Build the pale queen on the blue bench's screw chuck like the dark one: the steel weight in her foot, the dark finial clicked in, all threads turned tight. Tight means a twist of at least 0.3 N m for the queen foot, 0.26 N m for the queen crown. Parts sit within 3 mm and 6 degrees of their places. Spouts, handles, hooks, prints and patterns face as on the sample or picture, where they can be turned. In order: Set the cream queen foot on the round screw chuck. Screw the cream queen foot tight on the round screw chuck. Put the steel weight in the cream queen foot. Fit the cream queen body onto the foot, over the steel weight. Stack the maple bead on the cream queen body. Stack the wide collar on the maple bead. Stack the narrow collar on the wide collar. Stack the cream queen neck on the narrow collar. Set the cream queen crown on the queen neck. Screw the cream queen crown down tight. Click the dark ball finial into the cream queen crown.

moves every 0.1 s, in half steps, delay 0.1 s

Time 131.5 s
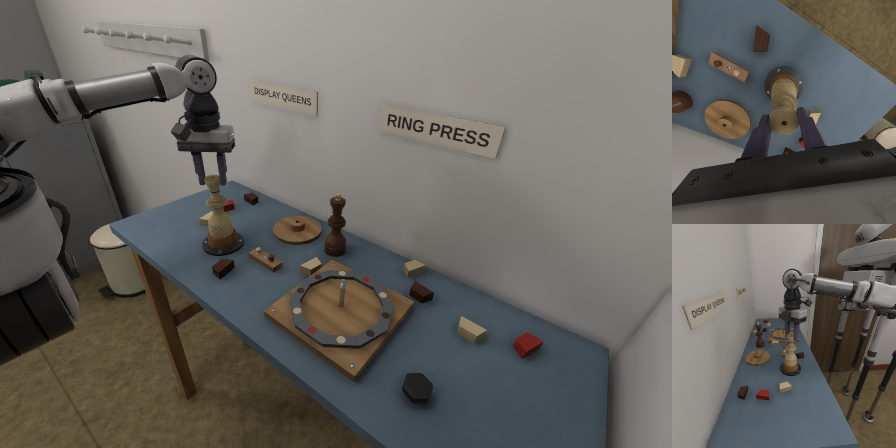C531 R428579425500600500401500513036e361538368

R500500500500608500500
R500500500500570500500
R500500500500528500500
hold
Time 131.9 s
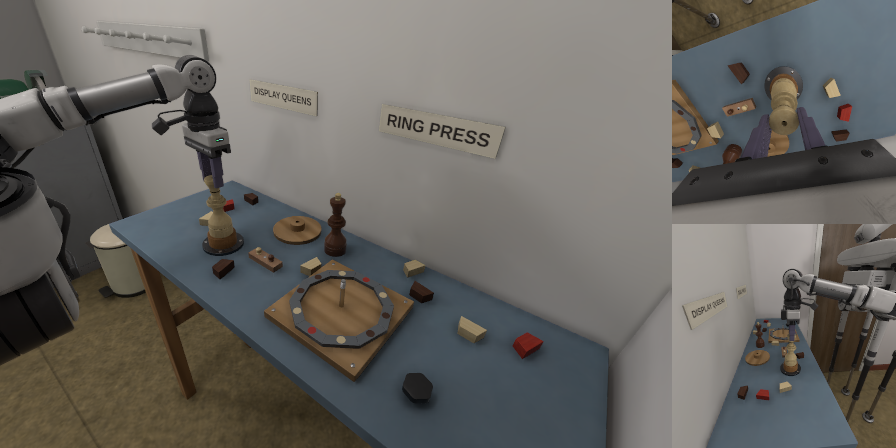C531 R428580425500600500427500568036e361540369

hold
R498500499500500500513
hold
hold
hold
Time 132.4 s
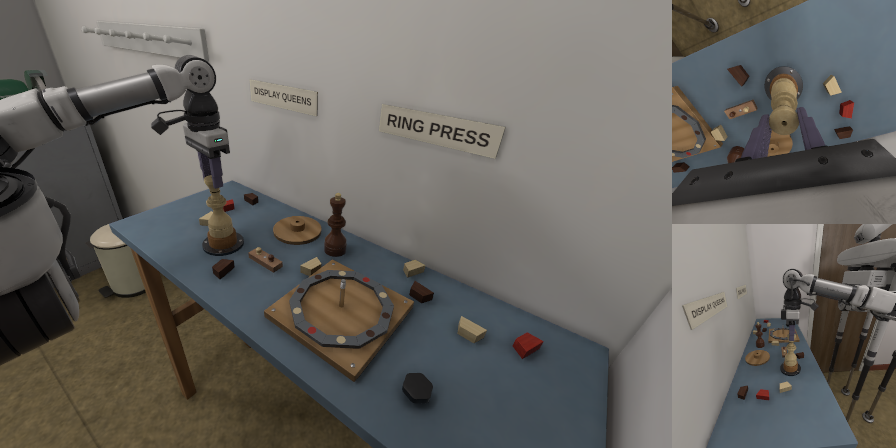C531 R428580425500600500427500569046e361541369

R500500500
hold
R502500501500492500500
R500500500500454500500
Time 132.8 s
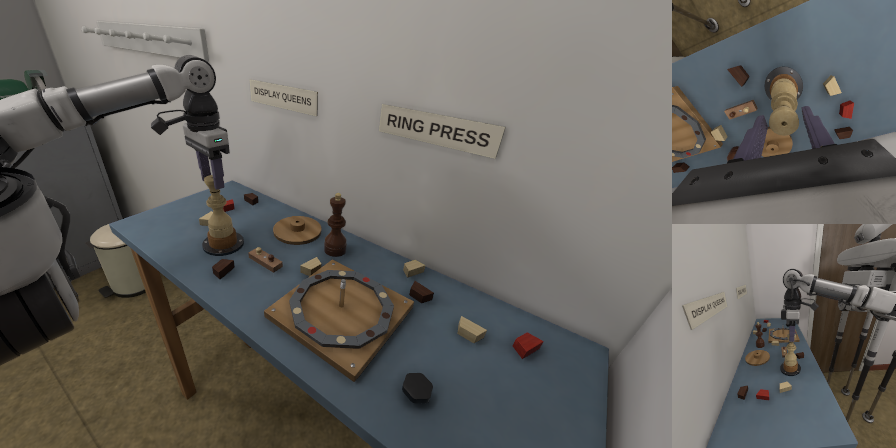C531 R428580425500600500426500567049e361540369

R500500500500412500500
R500500500500388500500
R500500500500384500500
R500500500501384498500
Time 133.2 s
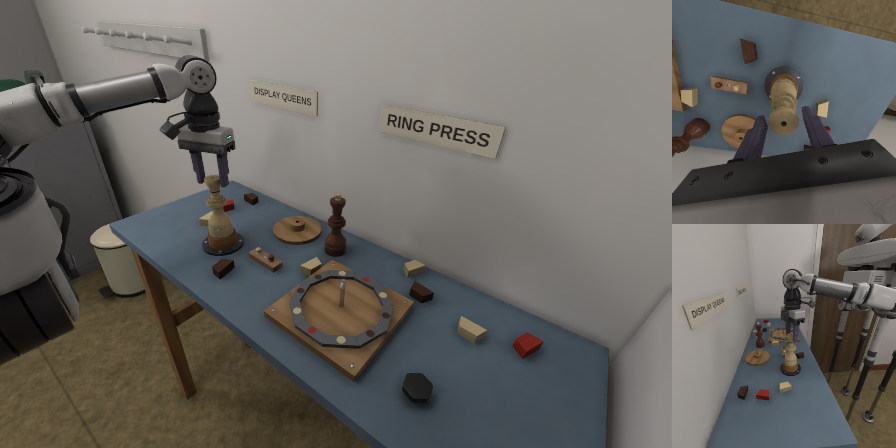C531 R428580425500600500400500502049e361537368

R500500500501384498500
R500500500500384500500
R500500500500384500500
R500500500501384498500
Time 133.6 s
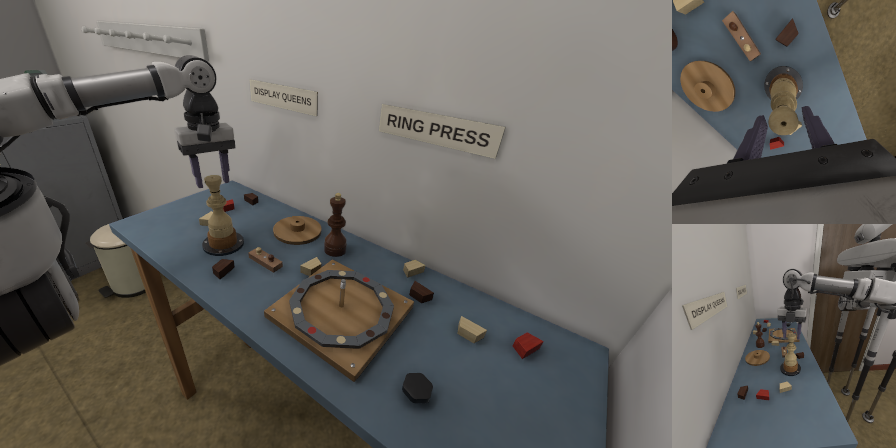C531 R428580425500600500431500427049e361532367

R500500500501384498500
R500498500500384500500
R502500501500384500500e506462489
R500500500501384498500
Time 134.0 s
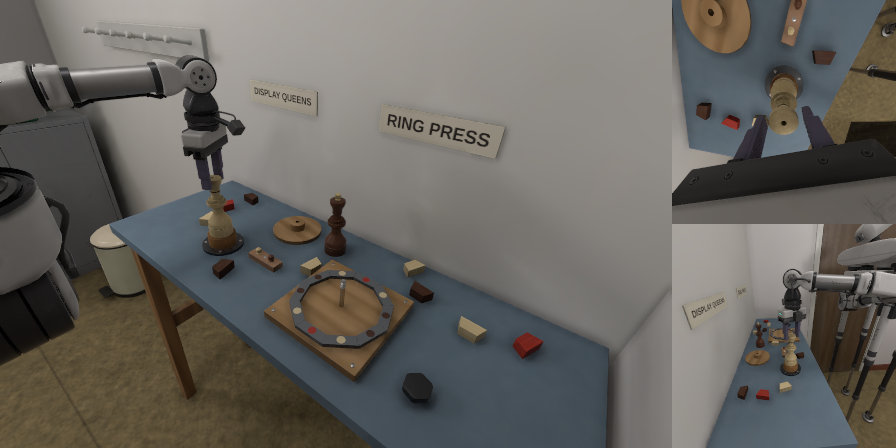C531 R428580425500600500508500400049e362525365

R500500500501384498500e498494496
R500500500501384498500
R500502500500384500500e501496498
R500498500500384500500e499504502
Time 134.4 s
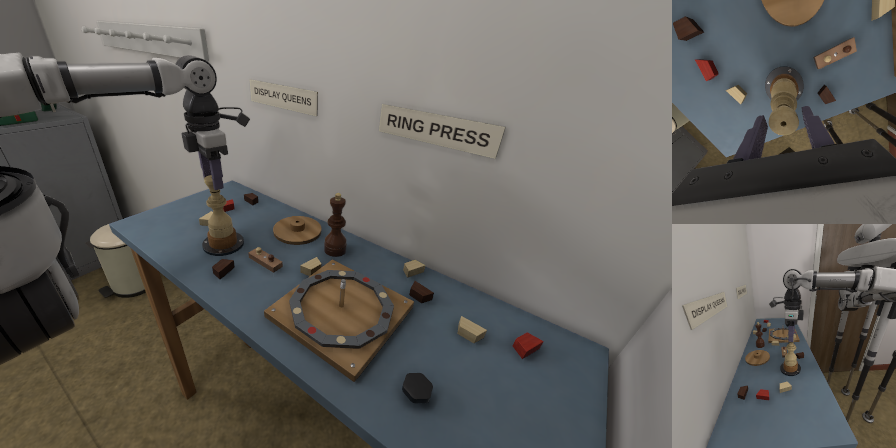C531 R428580425500600500579500439049e363523364

R500498500501384498500
R500500500501384498500e499506502
R500500500500384500500e500502500
R500502500500384500500e502500501
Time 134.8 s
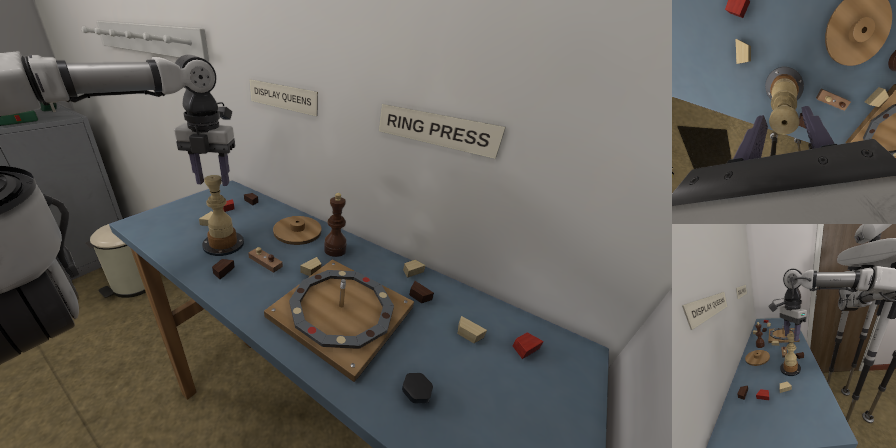C531 R428580424500600500598500518049e362524364

R500500500500384500500e499504502
R500500500501386498500
R502500501501384498500e500500500
R500498500500384500500e502502501
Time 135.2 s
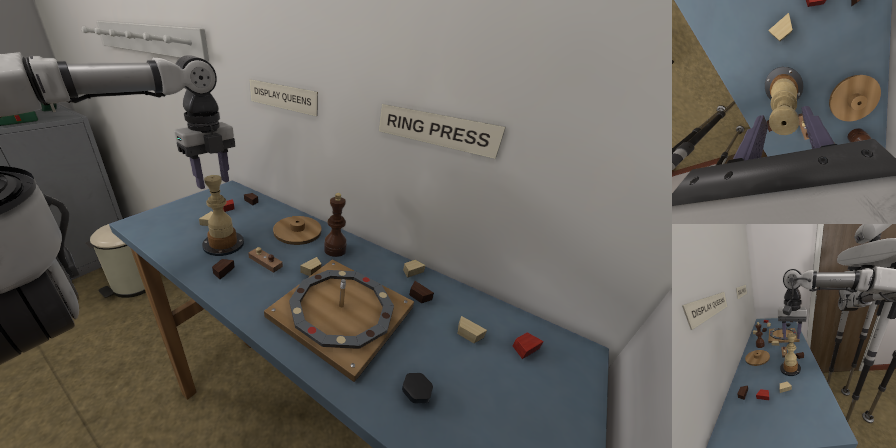C531 R428579425500600500553500585049e362523364

R500500500500384500500
R500500500500384500500
R501500498500392500500
R500500500501430498500e504484495
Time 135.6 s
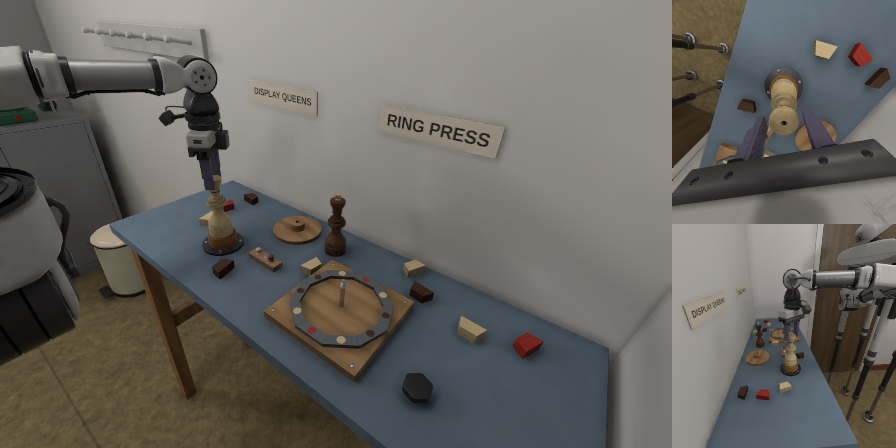C531 R428580425500600500474500597049e364519363

R500500500
hold
R500500500500500500460
R500500500500500500460
R500500500500500500460
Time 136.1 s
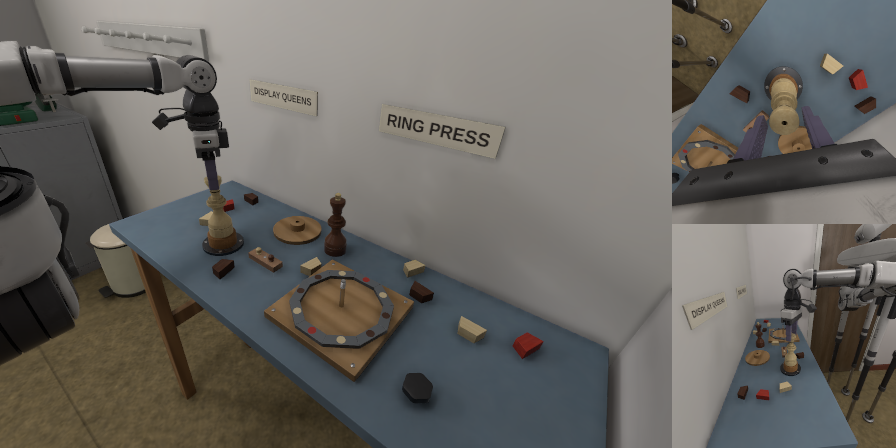C531 R428580425500600500463500593049e364519362

hold
hold
R500500500500500500460
R500500500500508500500
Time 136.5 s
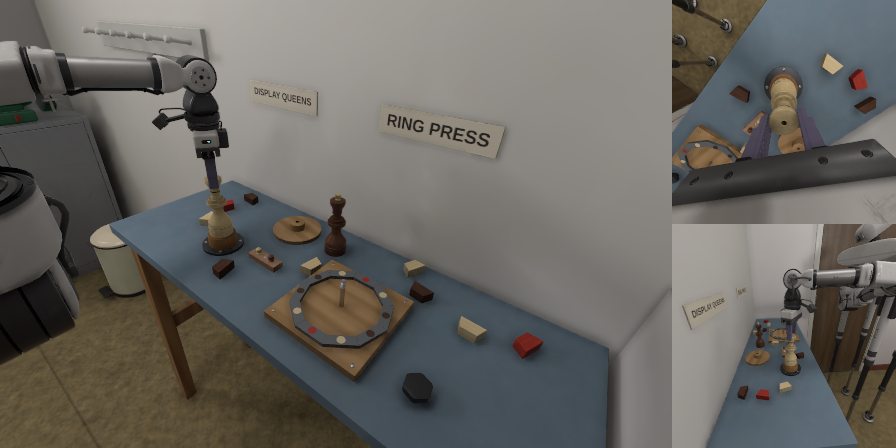C531 R428580425500600500463500593036e364519363

R500500500499546502500
R500500500499588502500
R500500500499612502500
R500500500499616502500
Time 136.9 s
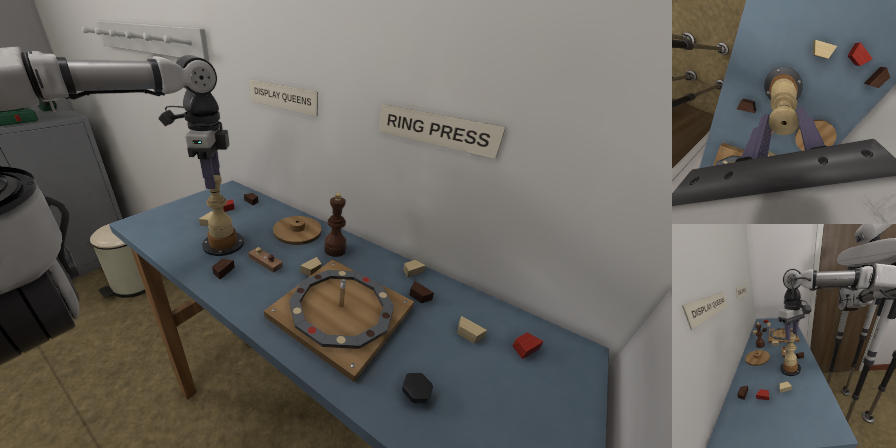C531 R428580425500600500514500599036e363523364

R500500500499616502500
R500500500499616502500e494536511
R500500500499616502500
R500500500499616502500
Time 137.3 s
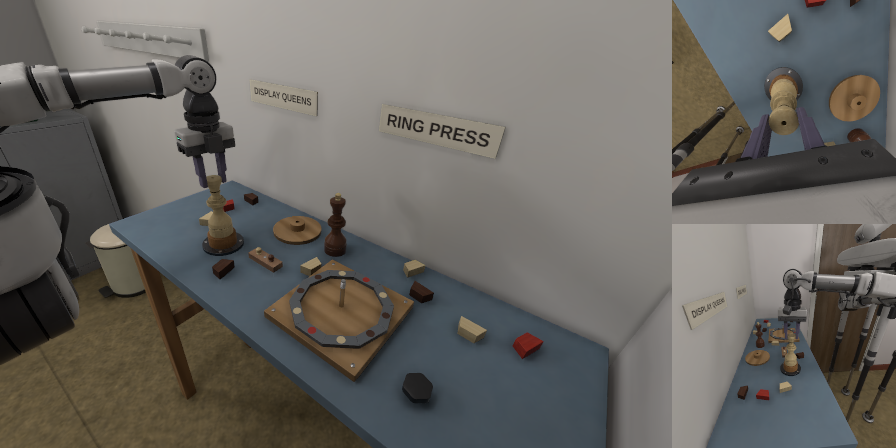C531 R428580425500600501583499556036e361530366

R500500500499616502500
R498500499499616502500
R498500499500616503500
R500500500500616503500
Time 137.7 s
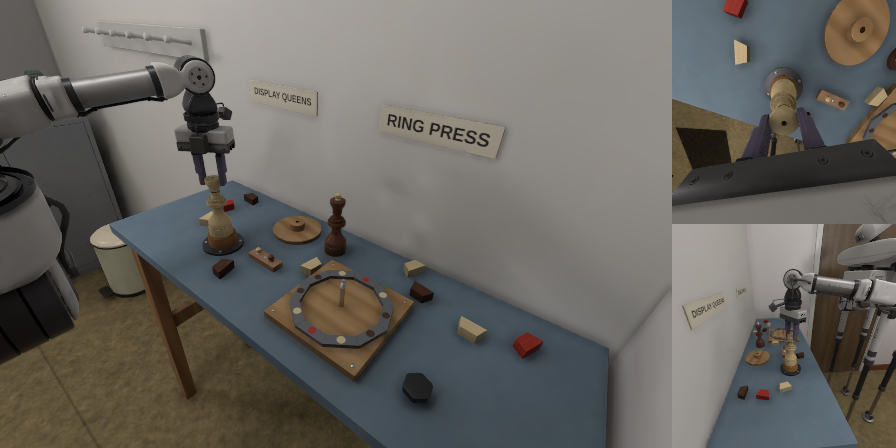C531 R428580425501600500597499476036e361535367

R500500500500616503500e503498502
R500500500500616503500
R500500500502616504500
R500500500502616504500e500500500
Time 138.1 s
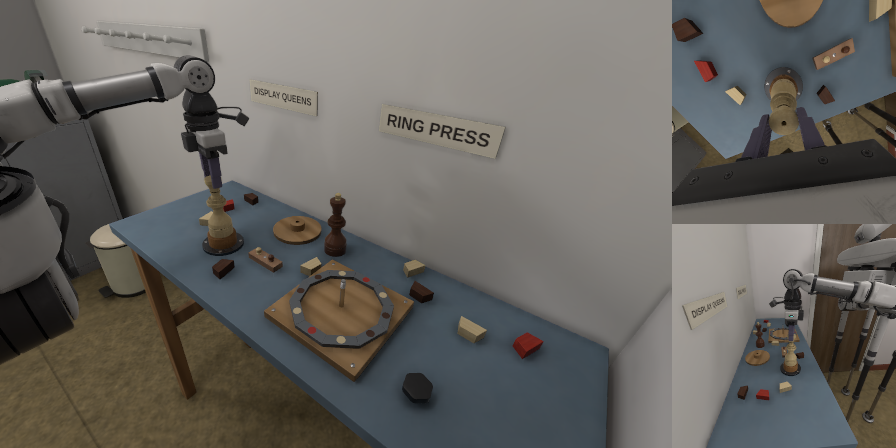C531 R428580425501600499547499412036e361537368

R500500500502616504500e501482496
R500500500503616502500
R500500500503616502500
R500500500502618501500e500498500
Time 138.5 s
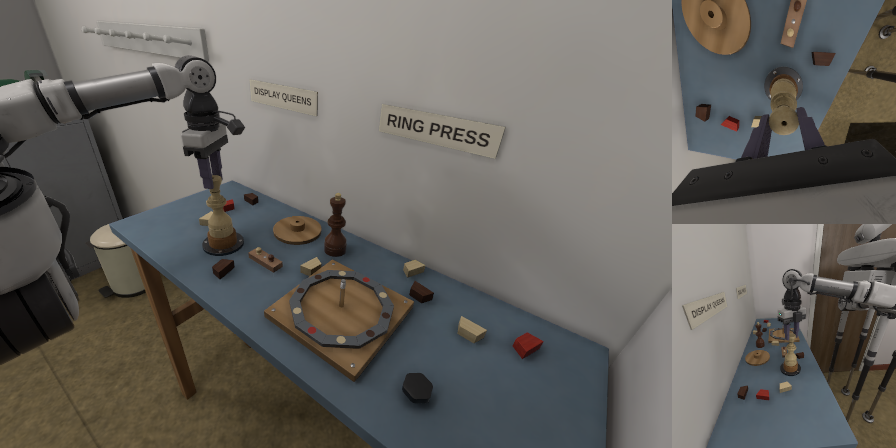C531 R428580425500600499467499406036e361537368

R500500500503618500500e498484493
R500500500503616500500
R500500500503616500500
R500500500501616498500e497494495
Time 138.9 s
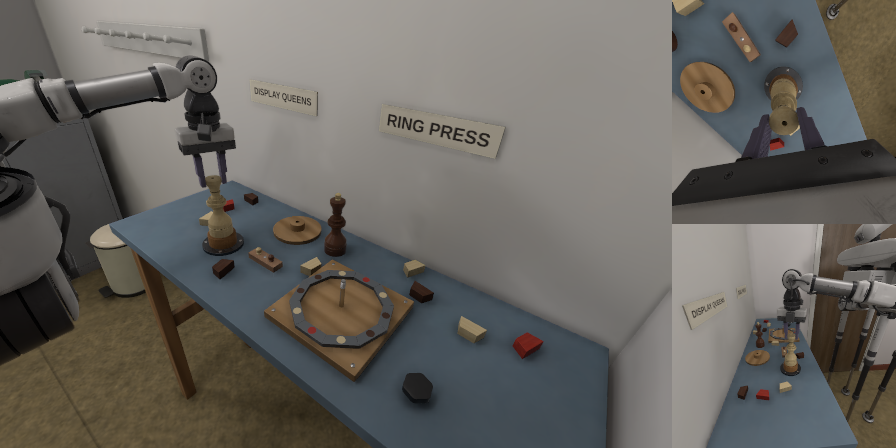C531 R428580425500600499407499462036e361537368

R500500500501616498500
R500500500501616498500
R500500500500616500500
R500500500500608500500
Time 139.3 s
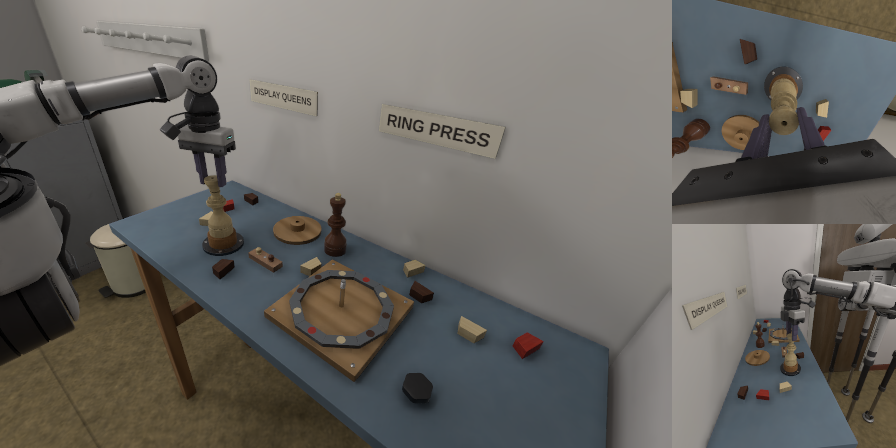C531 R428580425499600500410500543036e361537368

R500500500500570500500
hold
hold
hold
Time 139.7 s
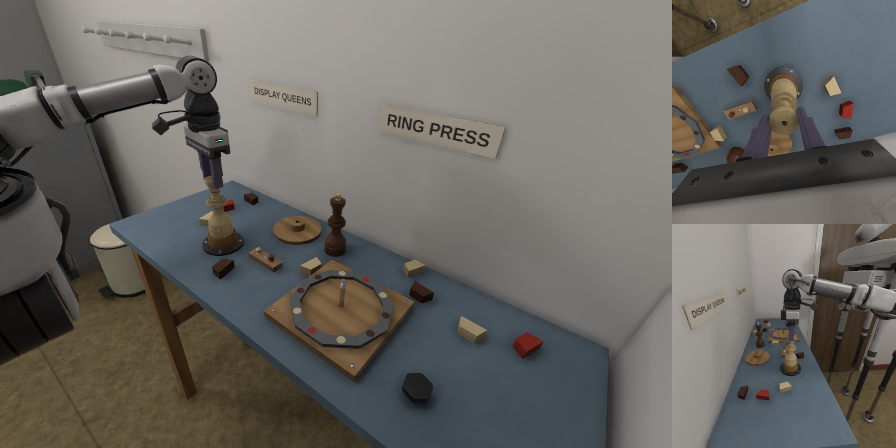C531 R428580425500600500427500568036e361539369

R500500500500500500513
hold
hold
hold
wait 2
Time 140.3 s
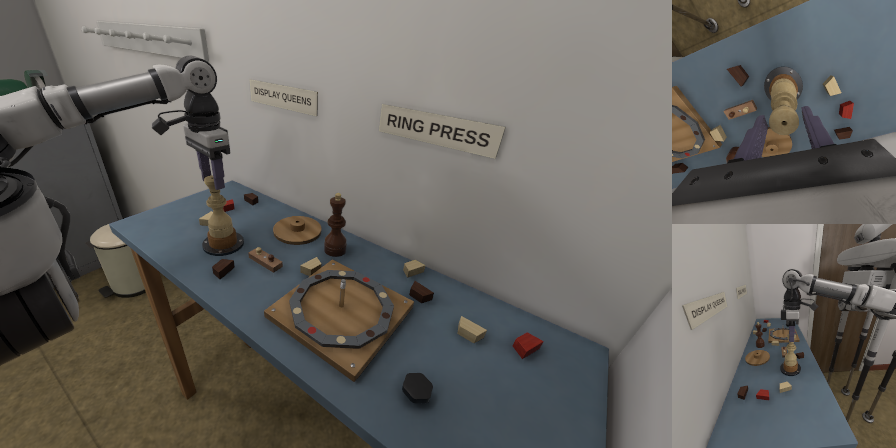C531 R428580425500600500427500569049e361539369

R500500500500476500500
R500500500501432498500
R500500500501398498500e498478493
R500500500498386499500
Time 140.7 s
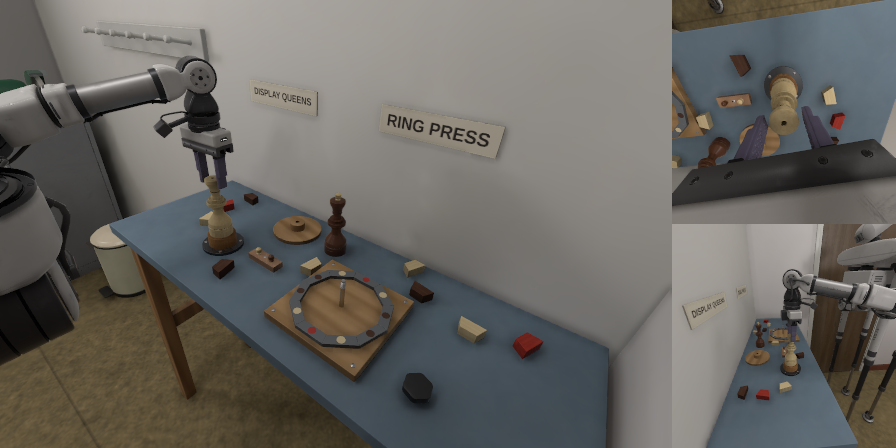C531 R428580425500600500406500533049e361537368

R500500500498384499500
R500500500500382500500
R501498498501384498500
R500500500501384498500
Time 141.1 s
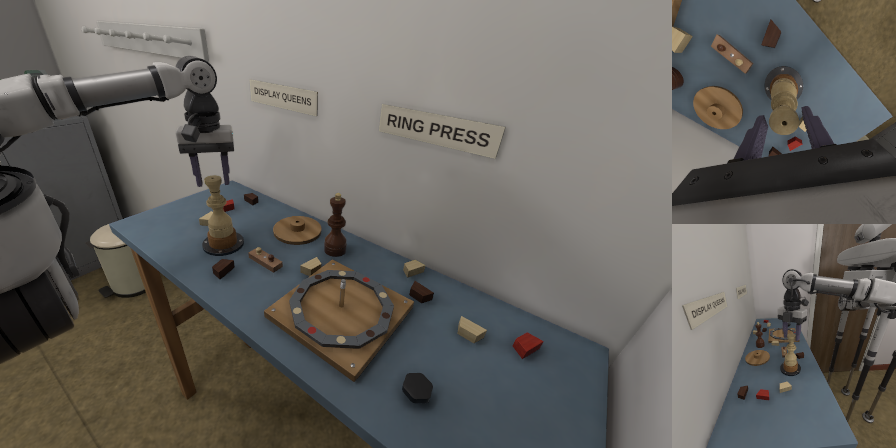C531 R428580425500600500412500452049e361532367

R500500500500384500500
R500500500500384500500e506464489
R500500500501384498500
R500500500501384498500
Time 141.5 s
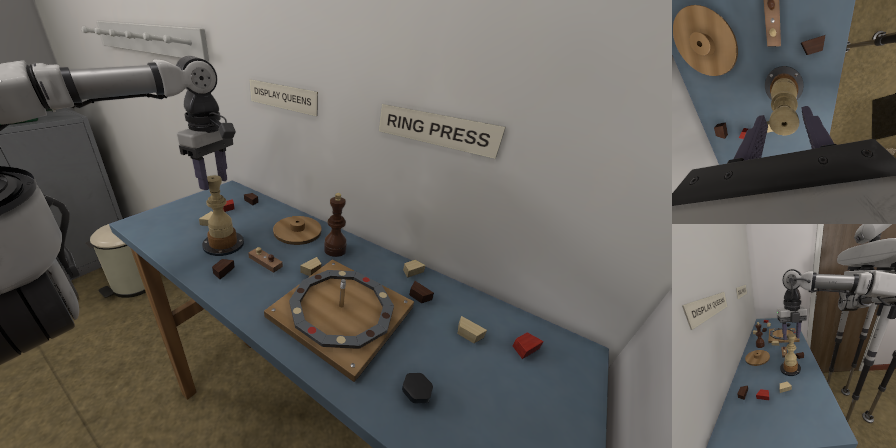C531 R428580425500600500477500403049e362525364

R500500500500384500500e500496500
R500500500500384500500
R500500500501384498500e500500500
R500498500501384498500e500504500
